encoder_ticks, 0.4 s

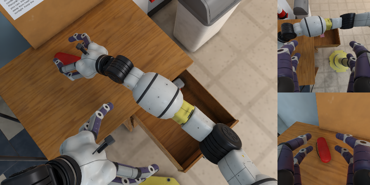R joints 60 -16 -58 53 -133 40 -96, 878 436 345, 44 74 -50, 86 -51 0, 96, tips 29 -61 235, 29 61 234, -29 61 235, -29 -61 234. L joints -14 129 42 144 120 -38 109, 445 165 625, 34 -48 -81, -81 -58 1, 202, tips 29 117 235, 29 -117 234, -29 -117 234, -29 117 234. Torso joints 599. Camera 386 123 1396, 27 -1 -96, -2 -100 0
2727,1869,1390,2651,534,2503,958,96,29,-61,235,29,61,234,-29,61,235,-29,-61,234,1893,3515,2530,3685,3417,1617,3289,202,29,117,235,29,-117,234,-29,-117,234,-29,117,234,599

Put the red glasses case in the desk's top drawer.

2724,1834,1381,2559,569,2444,902,96,29,-61,234,29,61,234,-29,61,235,-29,-61,234,1893,3514,2530,3684,3417,1617,3288,202,29,117,235,29,-117,234,-29,-117,234,-29,117,234,599
